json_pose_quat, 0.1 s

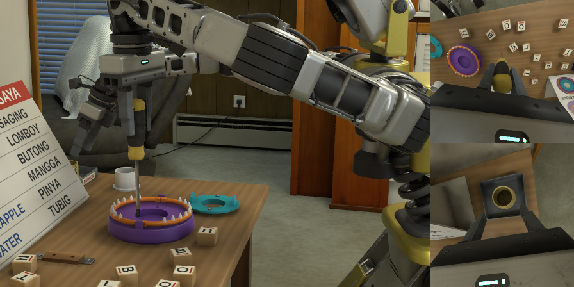R 666 -323 87, 40 -1 -92, -20 -98 -7, 72. L 483 183 259, -3 2 -100, 56 83 0, 31. Base. Camera 366 1322 522, -1 -97 -25, -100 1 1
{"right": {"position": [0.666, -0.323, 0.087], "rotation": [0.016, -0.973, 0.106, -0.203], "gripper": 0.072}, "left": {"position": [0.483, 0.183, 0.259], "rotation": [0.018, -0.295, -0.955, -0.004], "gripper": 0.031}, "base": [0.000, 0.000, 0.000]}

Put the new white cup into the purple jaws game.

{"right": {"position": [0.643, -0.315, 0.085], "rotation": [0.024, -0.973, 0.167, -0.160]}, "left": {"position": [0.483, 0.183, 0.260], "gripper": 0.022}}
